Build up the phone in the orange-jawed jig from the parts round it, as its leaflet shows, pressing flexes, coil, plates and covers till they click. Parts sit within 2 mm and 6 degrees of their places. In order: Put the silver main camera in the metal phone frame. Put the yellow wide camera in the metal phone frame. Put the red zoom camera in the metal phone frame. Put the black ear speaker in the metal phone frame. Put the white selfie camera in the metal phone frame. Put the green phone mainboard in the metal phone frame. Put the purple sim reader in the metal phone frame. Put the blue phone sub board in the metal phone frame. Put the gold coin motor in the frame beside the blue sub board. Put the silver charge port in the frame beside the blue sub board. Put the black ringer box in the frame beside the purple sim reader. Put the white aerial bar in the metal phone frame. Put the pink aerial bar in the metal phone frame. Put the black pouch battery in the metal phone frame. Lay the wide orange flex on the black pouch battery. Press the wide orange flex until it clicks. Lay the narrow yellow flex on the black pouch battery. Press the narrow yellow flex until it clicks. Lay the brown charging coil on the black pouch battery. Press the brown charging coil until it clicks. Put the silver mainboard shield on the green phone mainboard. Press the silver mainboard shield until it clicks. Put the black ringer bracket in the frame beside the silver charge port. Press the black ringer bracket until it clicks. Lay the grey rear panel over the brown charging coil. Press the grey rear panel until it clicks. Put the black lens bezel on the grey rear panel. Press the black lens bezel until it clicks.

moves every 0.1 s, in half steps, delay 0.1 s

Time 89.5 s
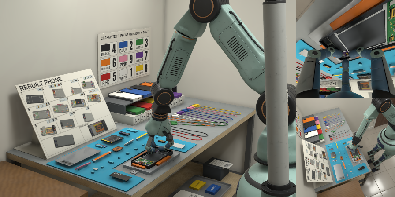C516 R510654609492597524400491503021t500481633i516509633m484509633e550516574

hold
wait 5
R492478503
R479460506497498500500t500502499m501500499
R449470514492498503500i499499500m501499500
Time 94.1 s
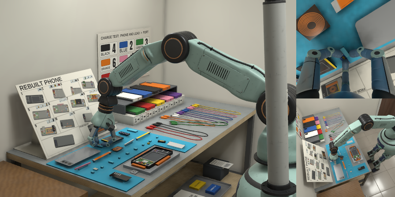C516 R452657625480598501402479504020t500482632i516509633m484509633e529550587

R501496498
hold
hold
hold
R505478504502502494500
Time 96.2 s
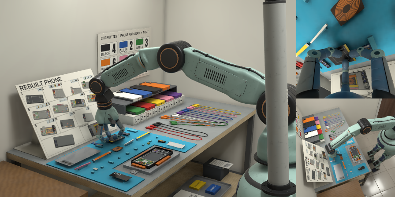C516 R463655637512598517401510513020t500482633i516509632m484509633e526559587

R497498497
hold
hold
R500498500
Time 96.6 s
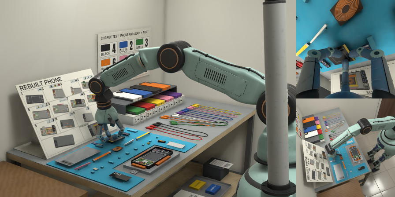C516 R463654636512598517401510513020t500482633i515509632m484509633e525559587

hold
hold
hold
R498478499496500502500
R493460496493500505500t500496500i504502500m497502500
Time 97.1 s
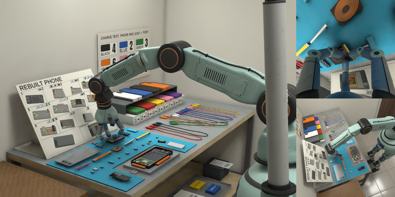C516 R463654636512598516401510512020t500482633i515509632m484509633e526558587

R468464485487498510500
R444484476481496513500m497502500
R446500477481496513500
R462506483484496513500
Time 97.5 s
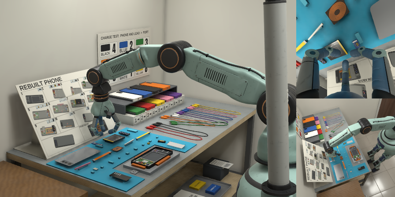C516 R454648632504600506401504510027t500478633i519511632m481511633e525563588

R481504491491498508500
hold
hold
hold
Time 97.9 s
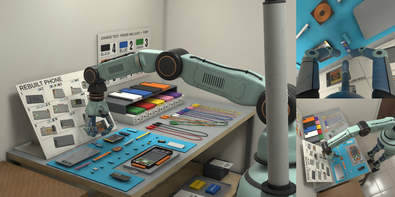C516 R451648630500600500400500509028t500478633i519511632m481511633e524565588

hold
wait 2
R502514501
R502528501
R502532501
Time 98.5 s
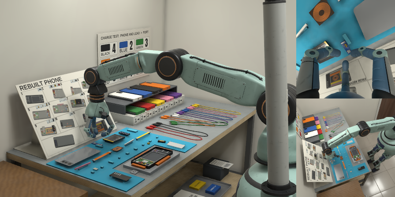C516 R451652630500600500400500509028t500478633i519511632m481511633e524567589

R502526501499500502500
R502524501
R502520501
R500514500
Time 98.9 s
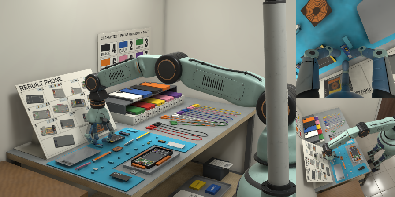C516 R451657631500600499400500509028t500478633i519511632m481511633e524569589

R500510500
hold
R499502502t500506500i496498500m505498500
R498500499
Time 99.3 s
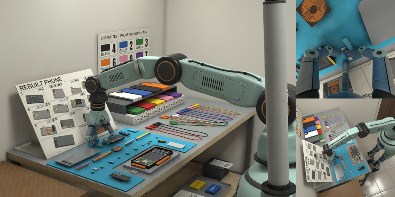C516 R451658631499600499400499509026t500480633i518510632m481511633e524570590

Rt500505500i496498500m505497500
R497500497t500504500i496498500m505497500
Rt500500499i498499499m502499499
Rt500501498i496498497m502500498
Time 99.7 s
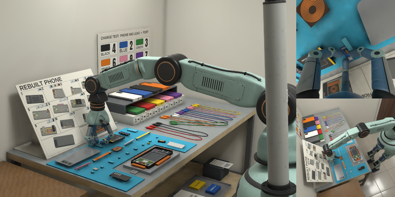C516 R451658630499600499400499509018t500484633i517510634m486508633e524571589

Ri497498497m501500498
Rt500501499
hold
hold
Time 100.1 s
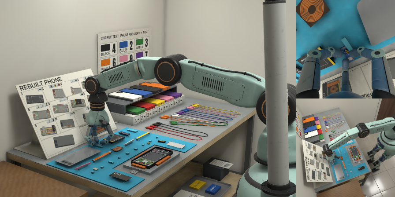C516 R451658630499600499400499509018t500483632i517509633m486507632e524571589

R501480498
R507462495
R530456486501500498500
R561466476503500497500
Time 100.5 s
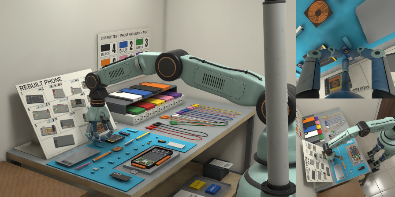C516 R454652629500600500400500509018t500483632i517509633m486507632e525561588

R584480470502498494500
R597494464502498494500
R599500461502498494500
R601500460501498493500
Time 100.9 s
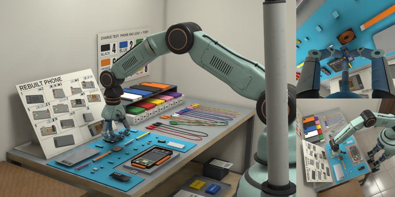C516 R474649622502600503400502508018t500483632i517509633m486507632e535538584

R602500461502498491500
R601502463502498491500
R599502461501498493500
R599500461501498493500
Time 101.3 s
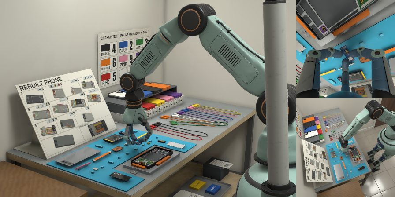C516 R497650613507600504400507506018t500483632i517509633m486507632e544524579

R595500463501498493500
R588502465501500493500
R568506474502500494500
R546510484
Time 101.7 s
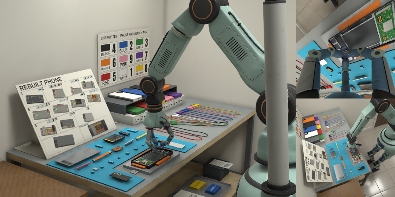C516 R515650606510599506401510505018t500483632i517509633m486507632e551516576

R523508491500500497500
hold
hold
hold
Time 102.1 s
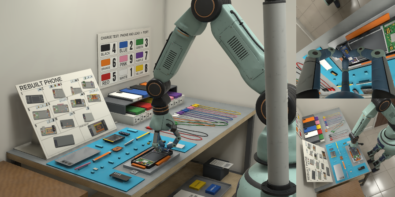C516 R518651605511599506401511505018t500483632i517509633m486507632e551516576

hold
hold
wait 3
R500506500500498503500
R502514501499496507500
